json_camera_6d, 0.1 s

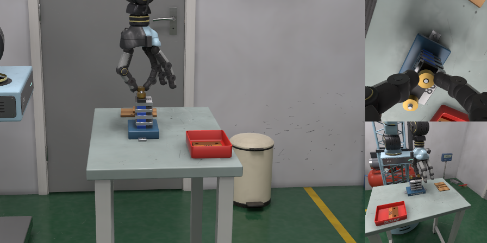R -127 -113 1825, 0 96 27, 86 -13 49, 19, tips 0 -22 175, 30 94 176, 0 20 177, -30 94 176. Camera 533, 1 -96 -27
{"arm": {"position": [-0.127, -0.113, 1.825], "rotation": [-0.505, -0.236, 0.830, 0.863, -0.133, 0.487], "gripper": 0.019, "thumb": [0.000, -0.022, 0.175], "index": [0.030, 0.094, 0.176], "middle": [0.000, 0.020, 0.177], "ring": [-0.030, 0.094, 0.176]}}

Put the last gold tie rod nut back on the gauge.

{"arm": {"position": [-0.126, -0.113, 1.825], "rotation": [-0.144, -0.274, 0.951, 0.990, -0.034, 0.140], "gripper": 0.004, "thumb": [0.000, -0.013, 0.171], "index": [0.030, 0.094, 0.176], "middle": [0.000, 0.006, 0.172], "ring": [-0.030, 0.094, 0.176]}}
